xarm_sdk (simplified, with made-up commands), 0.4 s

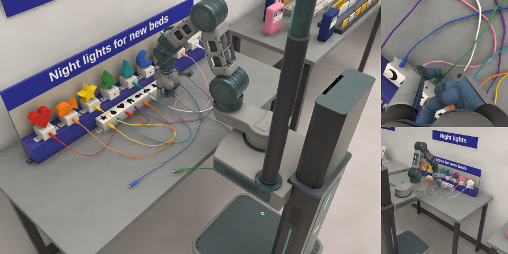R 546 -1 52, 13 -16 -98, 8 98 -16, 3, tips 0 -21 159, -16 0 129, 0 1 145, 22 0 96. Base. Camera -391 924 1056, 49 -56 -67, -75 -66 0
arm.set_servo_cartesian([546.3, -0.6, 51.5, -171.0, 8.2, 176.7])
arm.set_gripper_position(14)
arm.move_thumb(0.0, -20.5, 158.8)
arm.move_index(-15.6, 0.0, 128.5)
arm.move_middle(0.0, 1.1, 145.4)
arm.move_ring(22.4, 0.0, 96.4)
base.move(0.0, 0.0, 0.0)

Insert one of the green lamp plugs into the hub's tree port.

arm.set_servo_cartesian([577.0, -0.1, 33.1, -171.8, 8.8, 179.2])
arm.set_gripper_position(0)
arm.move_thumb(0.0, -8.3, 153.5)
arm.move_index(-17.2, 0.0, 127.1)
arm.move_middle(0.0, -10.7, 135.9)
arm.move_ring(23.4, 0.0, 98.7)
